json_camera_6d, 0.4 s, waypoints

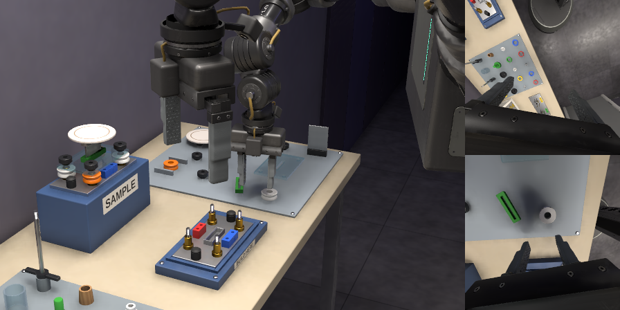R 52 56 1524, -1 92 40, 97 11 -22, 51. L -45 -4 817, -1 91 41, 49 36 -79, 110. Camera 728, 1 -91 -41
{"right": {"position": [0.052, 0.056, 1.524], "rotation": [0.246, -0.387, 0.889, 0.969, 0.109, -0.220], "gripper": 0.051}, "left": {"position": [-0.045, -0.004, 0.817], "rotation": [0.874, -0.190, 0.447, 0.486, 0.364, -0.795], "gripper": 0.110}}

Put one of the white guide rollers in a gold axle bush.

{"right": {"position": [0.081, 0.061, 1.567], "rotation": [0.246, -0.388, 0.888, 0.969, 0.108, -0.222], "gripper": 0.051}, "left": {"position": [-0.044, -0.004, 0.817], "rotation": [0.874, -0.189, 0.448, 0.486, 0.363, -0.795], "gripper": 0.110}}
